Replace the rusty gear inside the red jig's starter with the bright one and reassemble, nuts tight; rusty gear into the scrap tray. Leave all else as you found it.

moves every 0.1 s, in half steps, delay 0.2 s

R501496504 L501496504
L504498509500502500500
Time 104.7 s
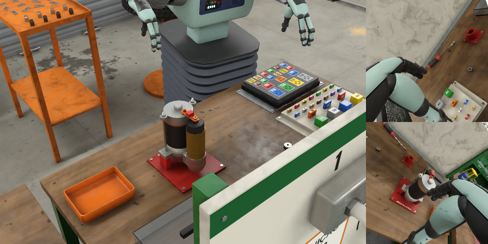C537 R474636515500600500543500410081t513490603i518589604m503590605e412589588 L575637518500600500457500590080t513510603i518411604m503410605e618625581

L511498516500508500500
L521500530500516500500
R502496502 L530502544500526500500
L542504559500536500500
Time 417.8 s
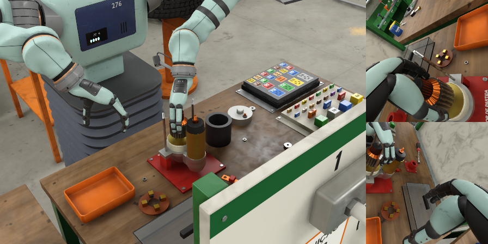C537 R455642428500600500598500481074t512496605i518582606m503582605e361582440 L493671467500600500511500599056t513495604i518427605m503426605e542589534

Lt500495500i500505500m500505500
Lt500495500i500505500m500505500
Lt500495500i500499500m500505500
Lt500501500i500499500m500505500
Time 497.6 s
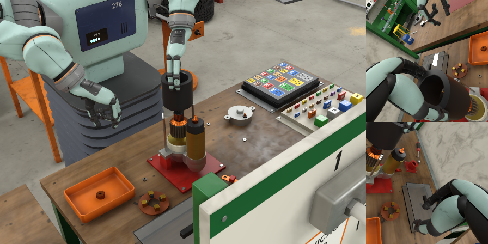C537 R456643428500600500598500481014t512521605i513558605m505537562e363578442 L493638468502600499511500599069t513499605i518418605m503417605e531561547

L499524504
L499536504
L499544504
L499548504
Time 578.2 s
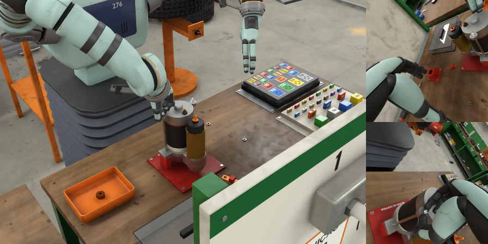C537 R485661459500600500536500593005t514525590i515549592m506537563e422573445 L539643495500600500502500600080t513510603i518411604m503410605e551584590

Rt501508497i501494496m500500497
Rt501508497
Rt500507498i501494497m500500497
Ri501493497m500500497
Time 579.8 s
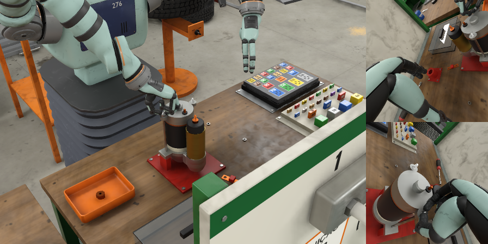C537 R485661459500600501596500473001t514528590i515546592m506538553e420557459 L539643495500600500502500600080t513510603i518411604m503410605e551584590

R494500501500608502500e555512531
R496500501500606502500
R495500503500604500500
R495500503498606500500e564512569
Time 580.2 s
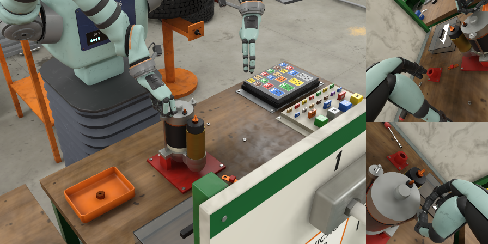C537 R484661458500600501547500412001t515528591i518546591m506538553e432558468 L539643495500600500502500600080t513510603i518411604m503410605e551584590

R496500501500606500500
R497500504500590500500t501505498i500495498
R497500504500548500500t500501500i500499500
Rt500499500i500501500
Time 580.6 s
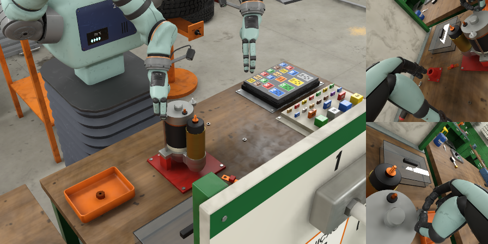C537 R484661459500600500471500404001t515528591i518546591m506538553e443561480 L539643496500600500502500600080t513510603i518411604m503410605e551584590

R498500502500502500500t500498500i500502500
Rt500497500i500503500
R498498502t500496500i500503500
Rt500498500i499505500m500499502
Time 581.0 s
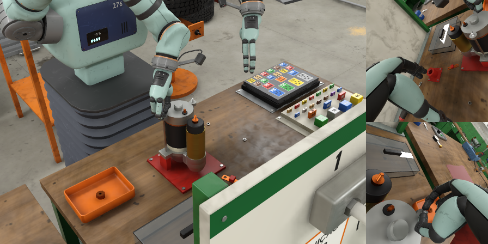C537 R484661459500600500459500409003t515527591i518547592m506538553e444562480 L539643495500600500502500600080t513510603i518411604m503410605e551584590

Rt501500500m500499506
R498496502500484500500t500501500i498503500m500498506
R498496502500444500500m500499506
R498494502500410500500i498500500m499500504
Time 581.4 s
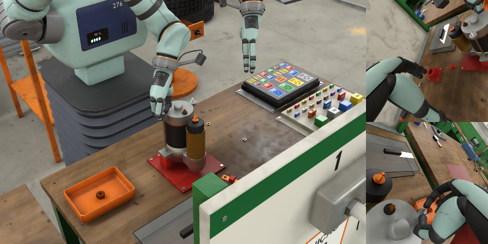C537 R484661459500600500463500407006t515526590i517552592m506536557e444561480 L539643495500600500502500600080t513510603i518411604m503410605e551584590

R496496501500398500500m499501503e446484441
R496498499500396498500
R498498500502394498500e423516392
R498498500502394500500m500500501e409536379
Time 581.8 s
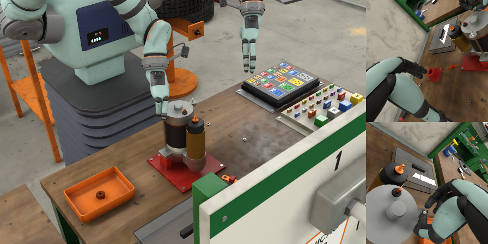C537 R484661459499600500525500403006t515526590i515553592m505536561e433558469 L539643496500600500502500600080t513510603i518411604m503410605e551584590

R498498498500396498500
R496498497500396498500
R498496500500396498500e442516461
R498496500500396498500
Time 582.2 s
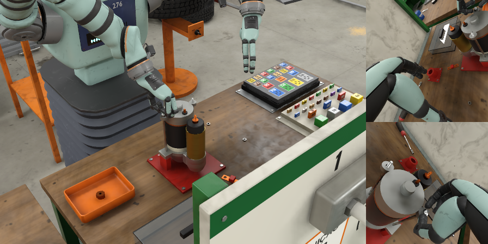C537 R484661459499600500587501450006t515526590i515553592m505536562e414565448 L539643495500600500502500600080t513510603i518411604m503410605e551584590

R502496500500396498500
R504498499500396498500e555480543
R502498500500396498500e544510513
R496500501502396502500e527540477
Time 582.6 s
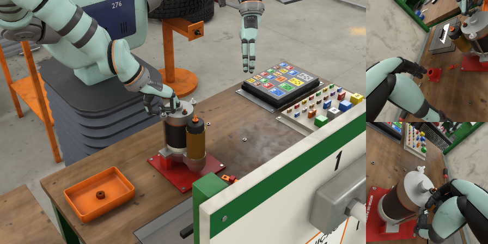C537 R485661459501600500596499527006t515526590i515553592m505536562e417561452 L539642495500600500502500600080t513510603i518411604m503410605e551584590

R494498499500394502500e518560457
R494498497500412500500i501495500e512562458
R496498499500452500500e507542473
R497498504500484502500i501495500
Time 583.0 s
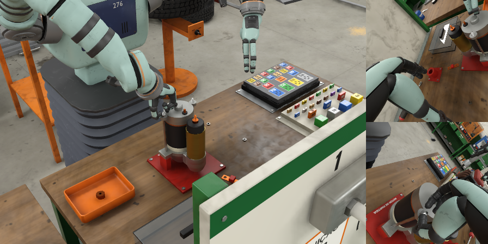C537 R485661459500600500549500587006t515526591i515553592m505536562e421571446 L539643495500600500502500600080t513510603i518411604m503410605e551584590

Ri500499500
R497498504500500500500t500503499i500498498
Rt500505498i500496497m500500498
Rt500506498m500500497
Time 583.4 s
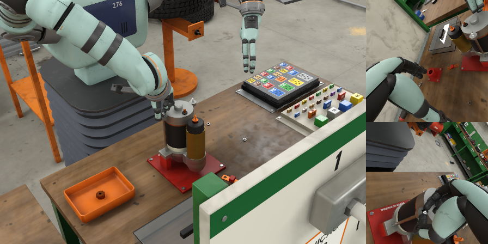C537 R485661460500600500536500593004t515526590i516548592m505536562e421573445 L539643496500600500502500600080t513510603i518411604m503410605e551584590

Rt500500501i500500501m500500501
Rt500502500i500499500m500500501
Rt501504498i501496498m500500499
Rt501507497i501494497
R496498501500524500500t501509495i502491495m500500497e480504488
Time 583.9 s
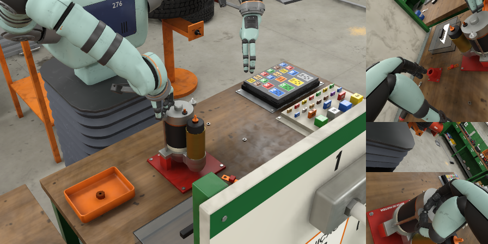C537 R485661459500600500537500593001t515529590i516547591m505536561e421573445 L539643495500600500502500600080t513510603i518411604m503410605e551584590

R498498502500562500500m500500497
R496498499500588498500t501511495i501490495
R496498501500596498500m500500497
R496498501500596500500
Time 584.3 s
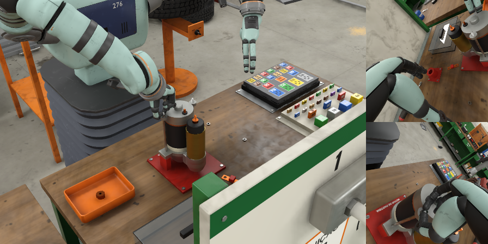C537 R485661459500600500569500572000t515529590i518547591m505536557e415570444 L539643495500600500502500600080t513510603i518411604m503410605e551584590

R498498502500594500500m500500497
R498498500500594500500
R498498500500596500500
R498498500500596500500m500501498
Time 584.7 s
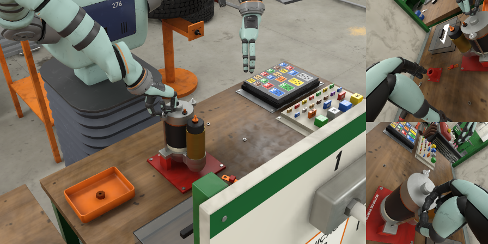C537 R485661459500600500600500509000t514529590i518546592m505536554e415561451 L539643495500600500502500600080t513510603i518411604m503410605e551584590

R498498500500596500500e548482550
R498498500500596500500e545498533
R496500499500596500500e542512514
R496500501500596500500e550512526
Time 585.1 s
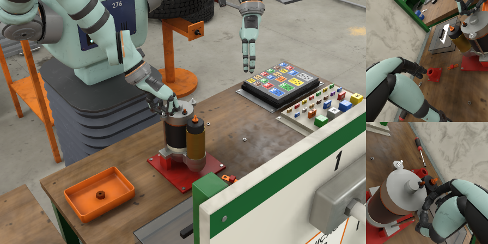C537 R485661459501600500581500441000t514529591i518546592m505537553e423557461 L539643496500600500502500600080t513510603i518411604m503410605e551584590

R496500501500596502500
R496500501500594502500t503511494i500491494
R496500501500594500500
R496500501500596500500
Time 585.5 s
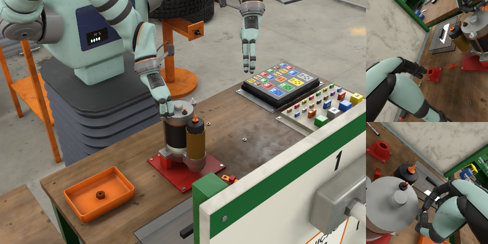C537 R484661459500600500522500402001t514529591i517546592m505537553e435558471 L539643496500600500502500600080t513510603i518411604m503410605e551584590

R494500501500596500500
R495500503500570500500
R498500502500532500500
hold
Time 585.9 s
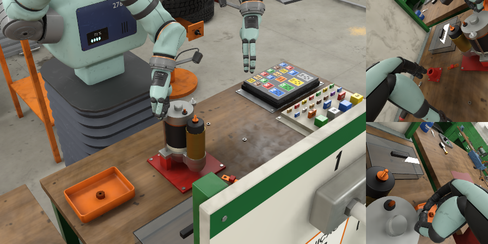C537 R484661459500600500459500409001t516529591i516547592m505537553e444561481 L539643495500600500502500600080t513510603i518411604m503410605e551584590

hold
hold
hold
hold
hold
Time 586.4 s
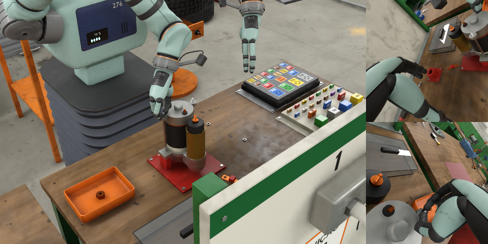C537 R484661459500600500456500410001t516529591i516547592m505537553e445562481 L539643495500600500502500600080t513510603i518411604m503410605e551584590

Li498500500m500510501
Li497500500m500537490
Li496500500m501550470
Li496501500m502539461
Lm502519469
Li499500500m501505485
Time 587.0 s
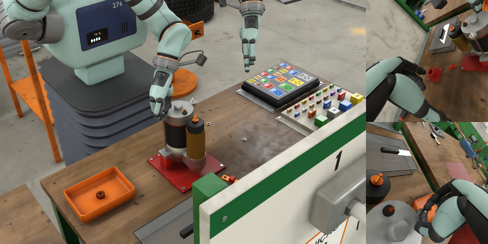C537 R484661459500600500456500410001t516529591i516547592m505537553e445562481 L539643495500600500502500600063t513510603i514411604m504458581e551584590

Lm500502494
Lm500501496
Rt501506497i501494497
Rt500501500i500499500 Lm500500498
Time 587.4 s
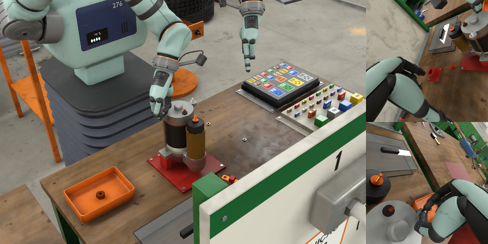C537 R484661459500600500456500410001t516529591i516547592m505537553e445562481 L539643495500600500502500600060t513510603i513411604m505463564e551584590

Rt500499500i500501500
Rt500498500i500502500
Rt500497500i500503500
R498498502t500496500i500503500
Rt500499500i499504500m500500502
Rm500499505
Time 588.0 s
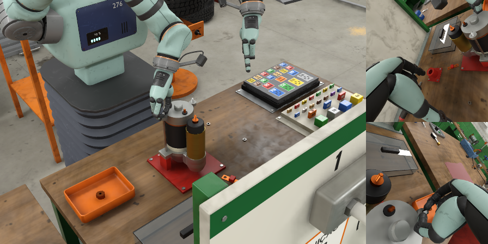C537 R484661459500600500456500410004t515527591i516549592m505537553e445562481 L539643495500600500502500600060t513510603i513411604m505463563e551584590

R496494501t499501500m500500505 L496502499t500492500i500505501
R496492499m500500505 L496512497500498500500t500488497i500510499
R496484499m500500505 L497530495500496500500t500485491i500511496
R496474497500498500500 L500552492498494500500t500486487i500512488
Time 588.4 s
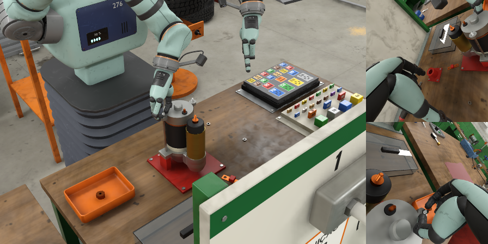C537 R484661459500600500456500410006t515526591i515552592m505537557e444562481 L539643495500600500502500600055t513507604i513414605m505463563e552585589

R491466494500488500500 L500572490500490500500t500489490i500511488
R483462484500472500500m500500502 L498586487500488500500t500489494i500510491e514522458
R473464472500454500500e442468461 L499594485500488498500t501490497i501510496
R460472462500436498500e422470440 L499596484500490498500t501489499i501510499
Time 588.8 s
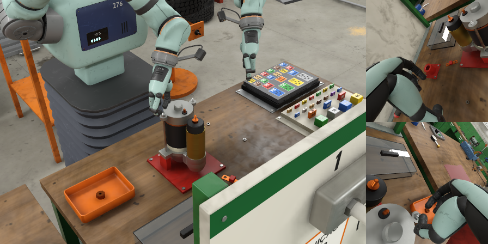C537 R483655458500600500462500407006t514526591i515553592m505537561e439557479 L540657493499600500496500600030t513490592i513430593m505463563e554588583

R452478454500422498500e398482417 L499598484498488500500t501490499i501512500
R450480452500416500500e369514377 L499598485498488500500t501493500i501505500
R452480450498414500500e343546362 L501592486498488500500i501505500
R451480448498414498500e330562388 L501582486500490498500t500502500i500501499
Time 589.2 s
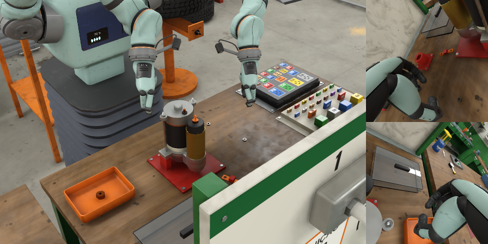C537 R475650449500600501512501401006t514526591i515553592m505536562e416553460 L540679490499600500487500599012t514478590i514443592m505463563e558600573

R449480449500414500500e326580418 L500564490500492498500t500503499i501507498m500500498
R449480449500414500500e339582449 L499540496498494500500t500502500i500502500m500501500
R450480452500416500500e367568481 L498522500498496500500t500499500i500502500m500501500
R455482457498424500500 L500508502t501492498i501506498m500500499
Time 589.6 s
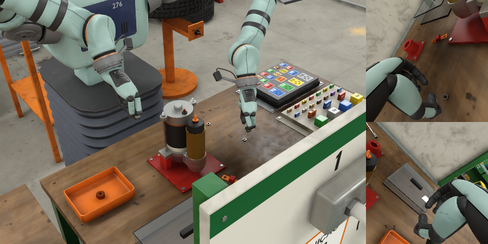C537 R465646438499600501570501429006t514526591i515553592m505536562e379569442 L541696487500600500481500598010t514478590i515447591m505463562e559612568

R466484465498438500500 Lt500498500i500499501m500499500
R480486476498456500500
R490492486498474500500
R495496495498488500500 Lm500500501
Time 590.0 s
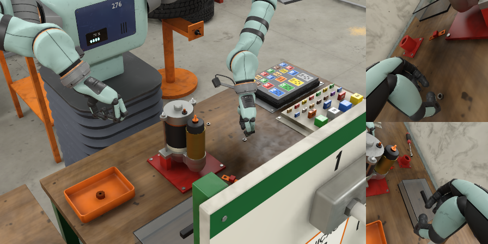C537 R456643429500600501596500473006t514526591i515553592m505536562e363578442 L541698487500600500479500598004t515473590i515449591m505464561e559613568

hold
hold
hold
hold
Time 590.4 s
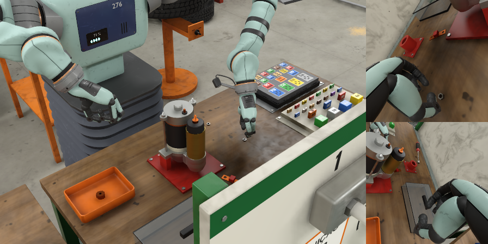C537 R455642428501600500598499481006t514526591i515553592m505536562e362579442 L541698487500600500479500598008t514475590i515446592m505463562e559613568

hold
L502498502
hold
hold
hold
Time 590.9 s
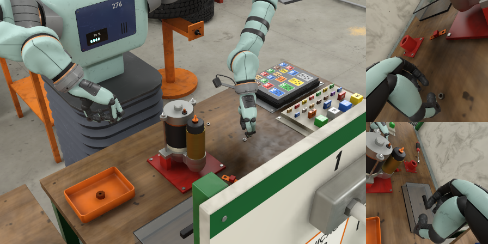C537 R455643428500600500598499481006t514526591i515553592m505536562e362579442 L541698487500600500479500598008t514475590i515446592m505463562e559613568

L498502502500502500500
L498508502500504500500
L498516502500506500500
L497522504500506500500
L497524504500504500500
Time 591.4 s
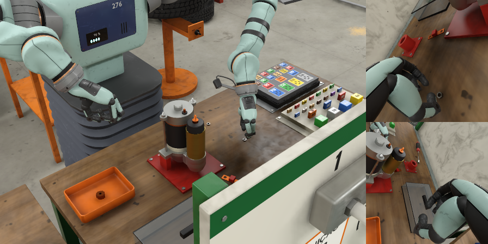C537 R455642428500600500598499481006t514526591i515553592m505536562e362579442 L541700487500600500482500598008t514475590i515446592m505463562e559614567

L498520502500504500500
L498512502
L500504502
L500500502
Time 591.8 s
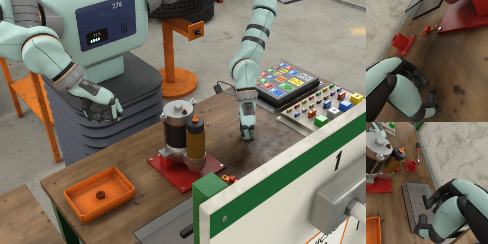C537 R455643428500600500598499481006t514526591i515553592m505536562e362579442 L541705487499600500485500599008t514475590i515446592m505463562e559618566

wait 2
Lt500497500i500503500
Lt500495500i500505500
Li500505500
Li500505500
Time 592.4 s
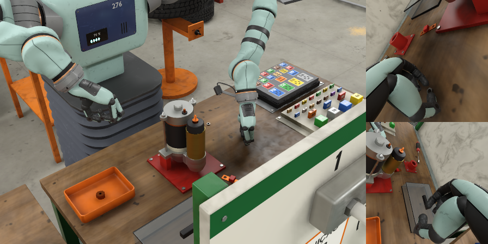C537 R455643428500600500598499481006t514526591i515553592m505536562e362579442 L541705487500600500485500599006t514474590i515447592m505463562e559618566

Li501505500
Lt500498500i501505500
Lt500501500i500502499
Lt501498498i501503497m500500499
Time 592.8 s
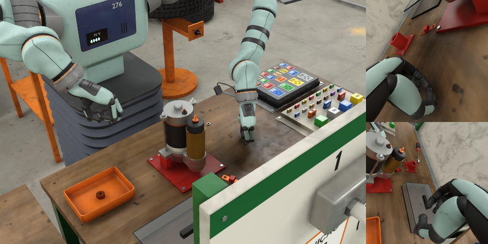C537 R455643428500600500598499481006t514526591i515553592m505536562e362579442 L541705487500600500485500599001t514471591i515453593m505463562e559618566

Lt501495497i501505496m500500497
Lt501494497
Lt501493497i501506497m500500497
Lm500500497
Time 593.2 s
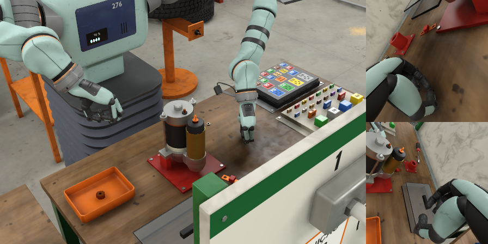C537 R455643428500600500598499481006t514526591i515553592m505536562e362579442 L541705487500600500485500599001t515472590i516453592m505463561e559618566

hold
Lm500500497
hold
hold
